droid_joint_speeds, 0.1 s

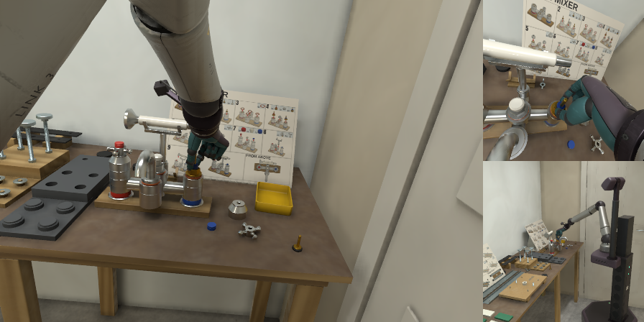R joints 41 38 44 95 -28 17 24, 643 -11 128, 6 29 -95, 99 -12 3, 6, tips 17 32 124, 15 62 125, 7 45 63, -10 43 56, -22 42 51. Torso joints 604. Base. Camera 35 -284 407, 90 23 -36, 29 -95 12

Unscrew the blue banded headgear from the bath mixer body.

[0.16, 0.73, 0.66, -0.61, 0.04, 1.00, -1.36, 1.00, 0.000, 0.000, 0.000, 0.000, 0.000, 0.000, 0.000, 0.000, 0.000, 0.000, 0.000, 0.000, 0.000, 0.000, 0.000, 0.001, 0.000, 0.000, 0.00]
